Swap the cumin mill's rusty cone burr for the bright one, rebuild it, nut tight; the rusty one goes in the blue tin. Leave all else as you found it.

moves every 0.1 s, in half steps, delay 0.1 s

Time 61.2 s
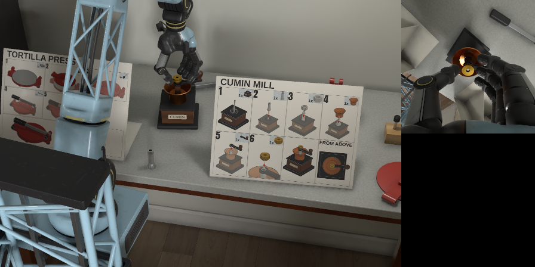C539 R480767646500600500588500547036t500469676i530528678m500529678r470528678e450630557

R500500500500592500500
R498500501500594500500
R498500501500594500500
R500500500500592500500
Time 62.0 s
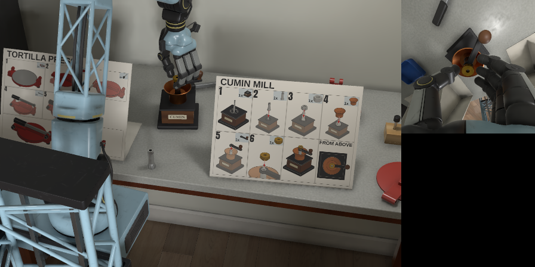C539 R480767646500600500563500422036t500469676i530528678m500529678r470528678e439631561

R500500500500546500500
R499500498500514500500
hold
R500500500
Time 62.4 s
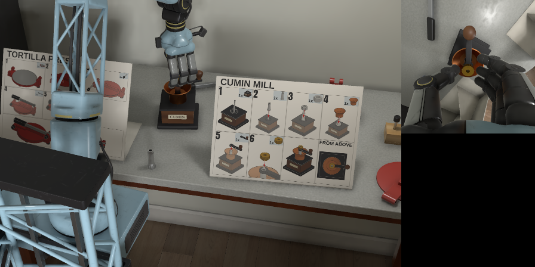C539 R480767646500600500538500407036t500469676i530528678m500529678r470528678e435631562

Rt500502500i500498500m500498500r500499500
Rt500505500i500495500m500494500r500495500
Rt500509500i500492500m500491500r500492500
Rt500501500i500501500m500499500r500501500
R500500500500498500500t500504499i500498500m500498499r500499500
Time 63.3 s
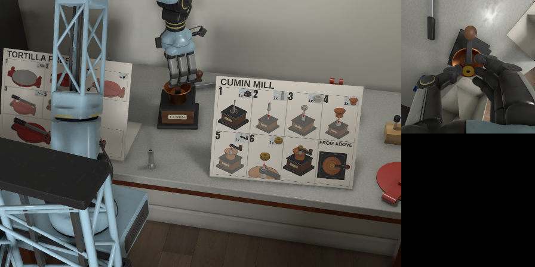C539 R480767646500600500539500408024t500476675i530521677m500523677r470521677e435631562

R501498498500454500500i500498500m500493498r500498500
R501498498500422500500t500509497
R501498498500408500500
R501498498500406500500i500499500r500499500
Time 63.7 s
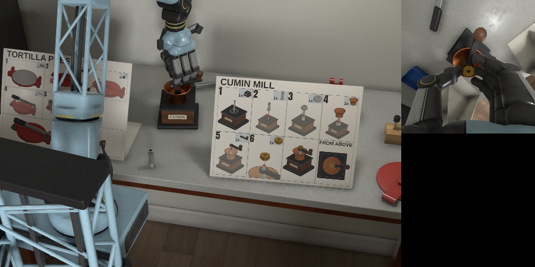C539 R480767646500600500565500424023t500477675i530518676m500523678r470518676e438631561

R501498498502406499500m500492498
R503498497502404499500
R503498497500404500500
R504500499499406498500
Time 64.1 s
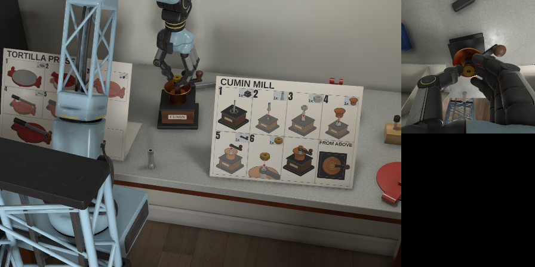C539 R480767646500600500598500482023t500477675i530517676m500523678r470517676e444630559

R504498499500406500500
R504498499500406500500
R504500499500406500500i500499500r500499500
R504498499502406499500e535500486
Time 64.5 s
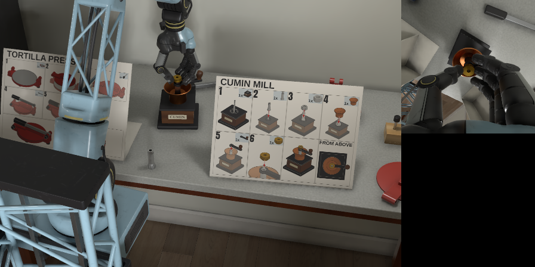C539 R480767646500600500587500549023t500478675i530517676m500523678r470517676e449630557

R504498499500404500500
R504500501500404500500m500491498
R502500501500406500500
R502498501500406500500
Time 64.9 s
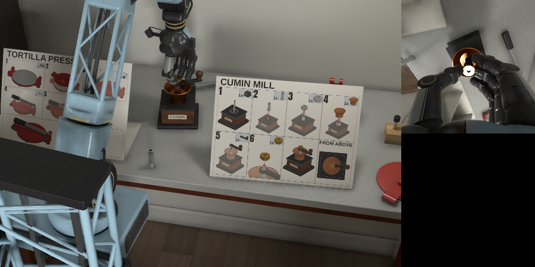C539 R480767646500600500536500593022t500478675i530516676m500523678r470516676e456630555

R502500501500406500500
R502500501500406500500
R502498501500406500500
R500500500500406500500t500509498m500490497
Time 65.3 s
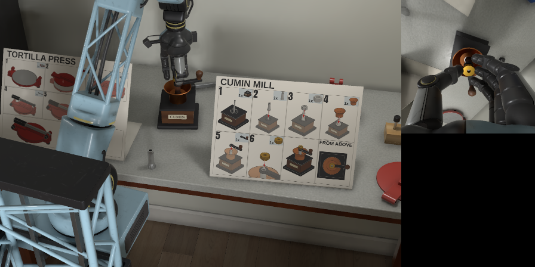C539 R480767646500600500469500595022t500478675i530516676m500523678r470516676e462631553

R500500500502406499500
R500500500502404499500
R500500500500404500500
R500500500499404498500e543512490
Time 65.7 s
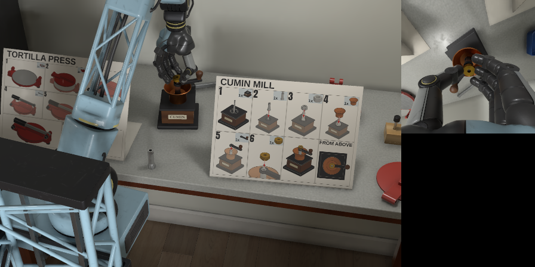C539 R480767646500600501415500553022t500478675i530516676m500524679r470516676e469632551

R500500500499404498500
R500500500500404500500
R500500500500402500500i500499500m500488496r500499500
R499502498500402500500
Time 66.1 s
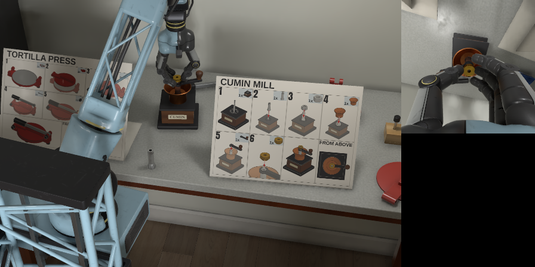C539 R480767646500600500401500485022t500478675i530516676m500524679r470516676e477635549

R499502498500404500500
R499500498500404500500
R499496498500422500500
R499486498500458500500
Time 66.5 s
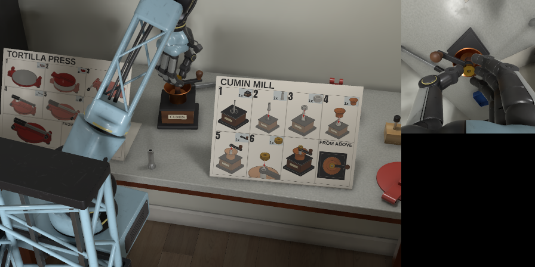C539 R480767646500600500429500430022t500478675i530515676m500523678r470516676e486638546

R499478496
R499476498
R500480500
R501488502
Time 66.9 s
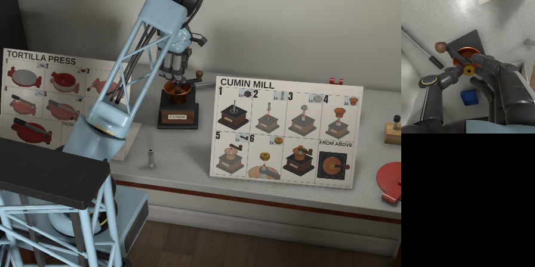C539 R480763646500600500451500413022t500478675i530515676m500524678r470516676e488638544

R500494500
hold
R500498500
hold
hold
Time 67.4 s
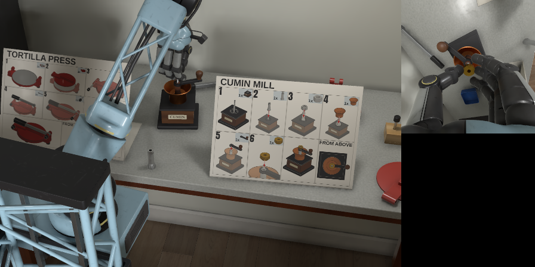C539 R480761646500600500451500413022t500478675i530515676m500524678r470516676e487637544

hold
R499474496500504500500
R498452484500510500500
R495456447498524501500
R493478410498538501500
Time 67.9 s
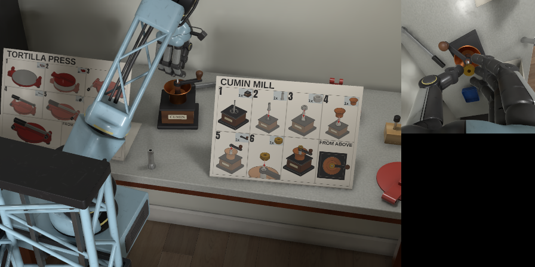C539 R480758645500600500449500414022t500478675i530515676m500524678r470516676e485635541

R492494392499550502500
R489502389497556503500
R491522396497562503500
R492546407497564503500
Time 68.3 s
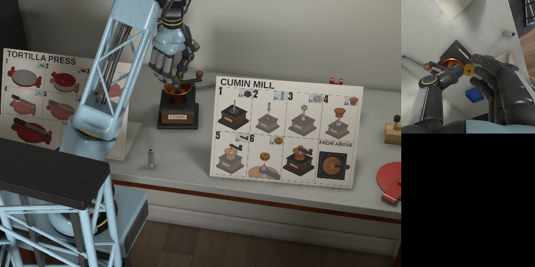C539 R478754624499600500422499437022t500478675i530515676m500524678r470515676e472624526

R495574431497564505500
R498594457497562505500
R501608481497558505500
R498610494499552502500
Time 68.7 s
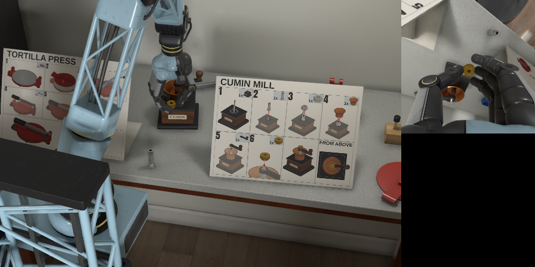C539 R477768609496600500402496479022t500478675i530515676m500524678r470515676e468622524

R500610500500542500500
R501606502500532500500
R501590502500518500500
R500570500
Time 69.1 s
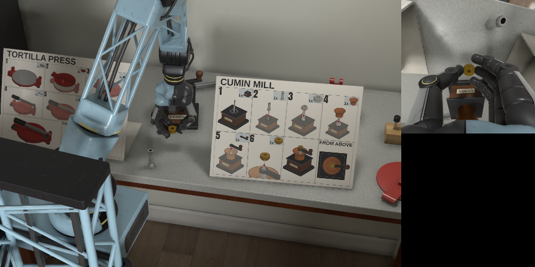C539 R477791608495600500401495511022t500478675i530515676m500524678r470515676e477630539

R500546500
R500528500502498499500
R500514500
R499508498
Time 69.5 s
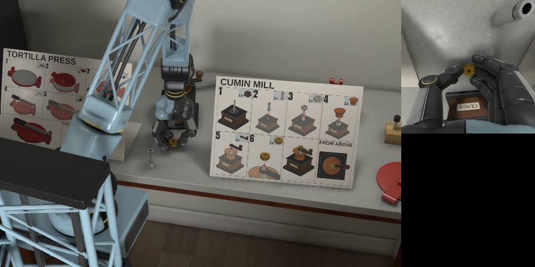C539 R477802608495600500401495514022t500478675i530515676m500524678r470515676e481635547

hold
hold
hold
Rt500504499m500493498
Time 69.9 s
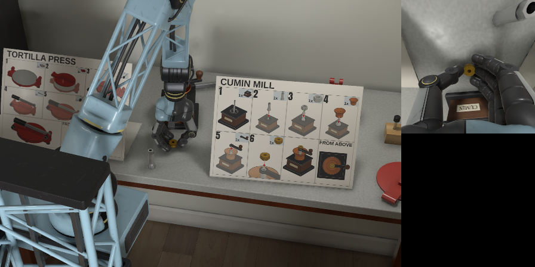C539 R477803608495600501401495513022t500479675i530515676m500524678r470515676e480635547

Rt500499500m500499500
Ri500501500m500501500r500501500
R498498501501498502500
R500476500t500498500i500502500m500500499r500502500
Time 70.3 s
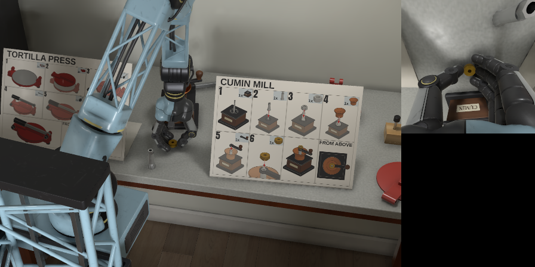C539 R477803608495600501401495513025t500478675i530515676m500526679r470516676e480635547

R500448500500502500500t500498500i500502500m500500499r500502500
R499418498500520500500t500494500i500506500m500504499r500506500
R499398498500542500500t500491500i500512501m500508500r500511501
R500390500500564500500t500488501i500515502m500510500r500515502
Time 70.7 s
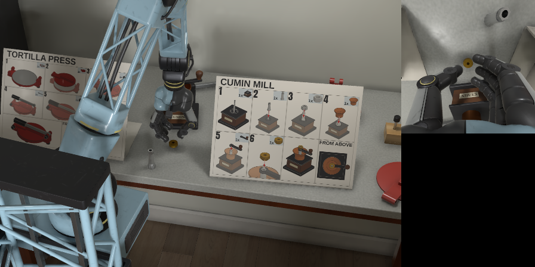C539 R477793608495600501402495518028t500476675i530518676m500527678r470518676e476630540

R500390500498580501500t500487500i500516501m500511500r500515501
R499394504498588501500t500488501i500513501m500509500r500513501
R503402512498592501500m500505500
R511416524498592501500m500501500
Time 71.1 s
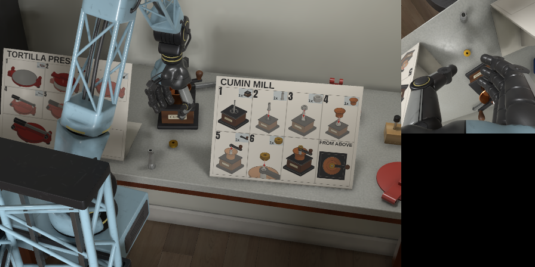C539 R477768609498600504431496572055t500461676i530536678m500540678r470536678e459620527

R517432539496588501500t500498500i500502500r500502500
R523452552496584501500
R528470561498580501500r500501500
R531482566498578501500
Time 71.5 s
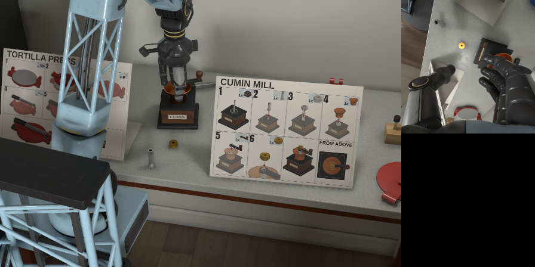C539 R481755617500600503488497599058t500458676i530539678m500540678r470539678e452618525

R532492570498578501500
R533498574498580501500e527526559
R537500579500582500500e528530563
R541502584500584500500
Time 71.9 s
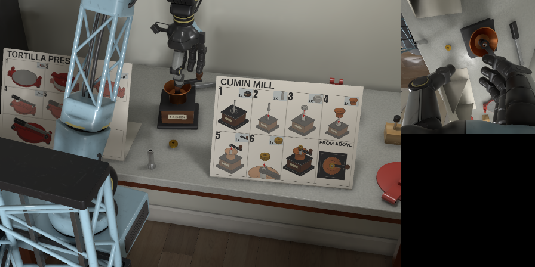C539 R488753632500600501545499589058t500458676i530539678m500540678r470539678e457622537

R540504590500582500500
R540508590500574500500
R531520566500554500500
R519534536502534499500
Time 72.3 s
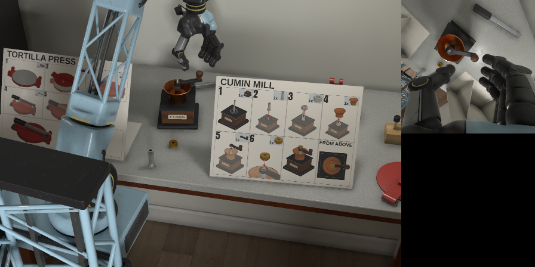C539 R497755651500600499586500551058t500458676i530539678m500540678r470539678e461631553

R506528513
R501514504502504499500
hold
hold
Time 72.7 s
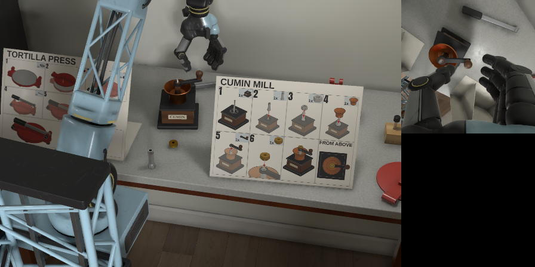C539 R498759654500600500591500542058t500458676i530539678m500540678r470539678e463635559

hold
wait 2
R499520498500502500500t500503500i500497500m500497500r500497500
R499540498t500507500i500494500m500493500r500493500
R499546498500502500500t500510500i500491500m500490500r500490500
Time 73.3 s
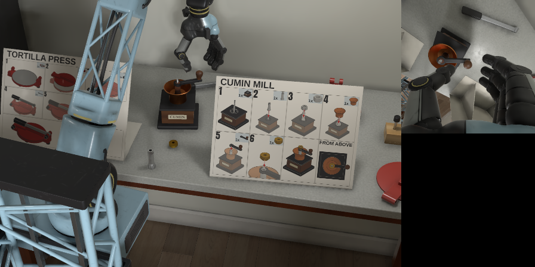C539 R498761654500600500591500542058t500459676i530539678m500539678r470539678e463635559

R500536500t500512500i500489500m500489500r500489500
R498518499t500513500i500488500m500488500r500489500
Rt500513500i500488500m500488500r500488500
Rt500502499i500499500m500499500r500499500
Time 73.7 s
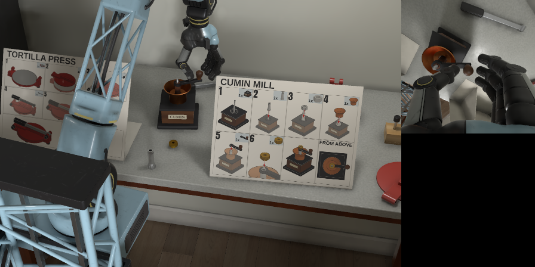C539 R498768654500600500591500541034t500470676i530528678m500528678r470527678e464637562

Rt500508497i500496499m500496499r500496499
Rt500503500i500498500m500497500r500498500
Ri500496500m500495500r500495500
Rt500497501i500496500m500501500
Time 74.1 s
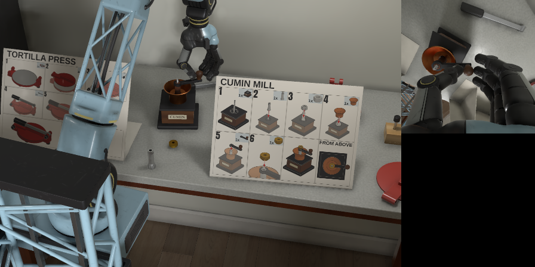C539 R498768654500600500591500541021t500478675i530522677m500522678r470522678e464637562

Rt500505498i500499499m500497498r500498499
Rt500512495i500496498m500493497r500496498
Rt500518492i500494497m500490497r500493497
R500496500m500490497
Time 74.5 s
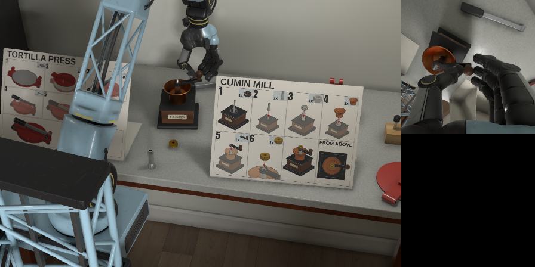C539 R498768654500600500591500541020t500478675i530519677m500522678r470518677e464637562

R502492499t500516494i500495499m500488497r500495499
R502488501m500487496
R502484501i500498500m500486496
R502482501i500498500m500484495r500498500
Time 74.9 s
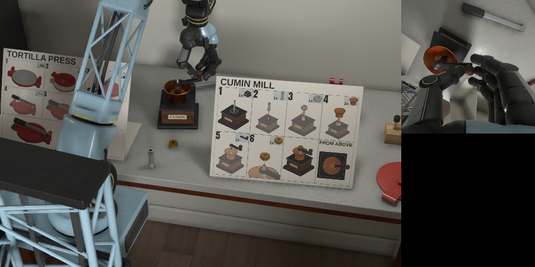C539 R497767653500600500591500541018t500482674i530512675m500523679r470511675e464636561

R502478499
R502464499m500483494
R499448502t500510496m500485495
R491436519500492500500t500508498i500501501m500486496r500502501
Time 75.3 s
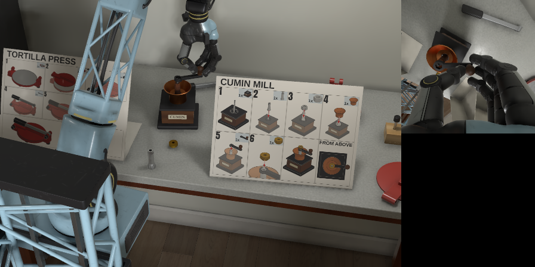C539 R498762653500600500591500541018t500483674i530511675m500524679r470510675e463635560

R480438539500484500500t500506498i500502501m500487496r500503501
R466462564500474500500t500504499i500503501m500488496r500504501
R454490580500468500500t500502499i500504501m500489497r500504501
R441510583500464500500t500501500m500490497
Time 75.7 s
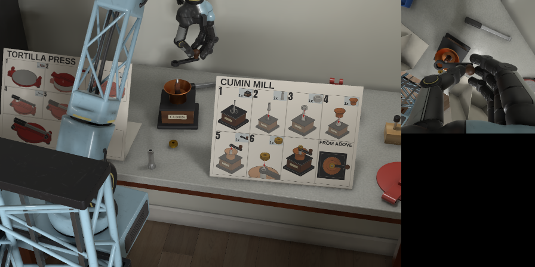C539 R494750661500600501586500550018t500483675i530512676m500524679r470512676e461635560

R432520574500460500500t500501500i500503501m500491498r500503501e502538551
R422532549500456500500t500504499i500501501m500490497r500501501
R420544525500454500500t500506498
R417554501502454499500
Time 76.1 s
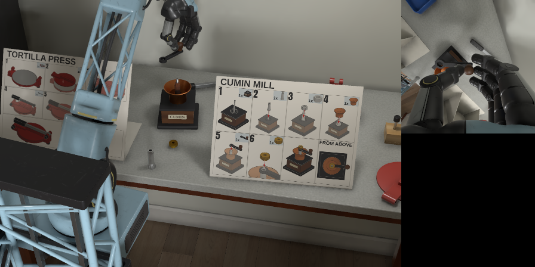C539 R480755676500600500568500573019t500480676i530516677m500522679r470515677e460642570

R417558480502456499500t500505498m500492498
R426562467500458500500t500503499i500501500m500493498r500501500
R434568465500458500500t500502499
R445578468501462502500i500502500m500494498
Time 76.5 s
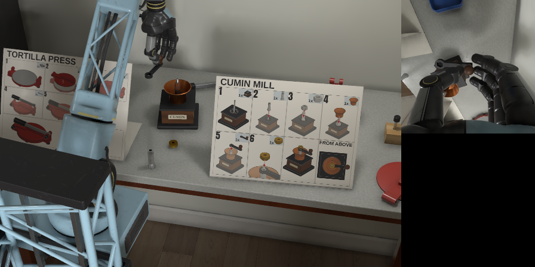C539 R463767673501600500541500591019t500480676i530516677m500522679r470515677e457642572

R455586473501466502500r500501500
R472592481500474500500t500504499i500500501m500493498
R483594490500484500500t500508498i500498500m500492498r500498500
R491578496500492500500t500510497i500497499m500490497r500497499e513534532
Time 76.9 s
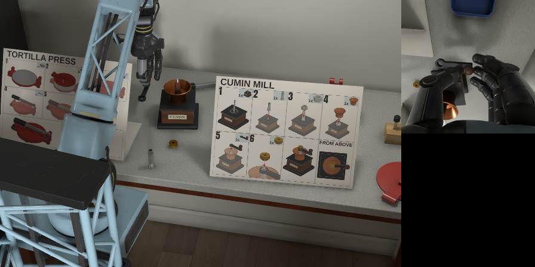C539 R453785667500600500517500599020t500479676i530517677m500522679r470516677e457645576

R499558498t500509497m500491497
R501538498t500506498i500499500r500499500
R500524500t500504499i500501501m500492498r500501501
R500512500t500503499r500502501
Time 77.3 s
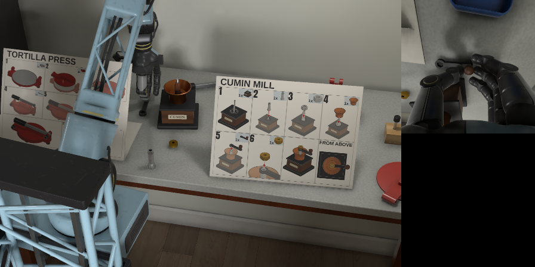C539 R452798667501600500513500599019t500480676i530515677m500522679r470514677e459652582

R502506499t500502499i500502500m500493498
R502508499t500502499m500494498r500502500
hold
Rt500502500
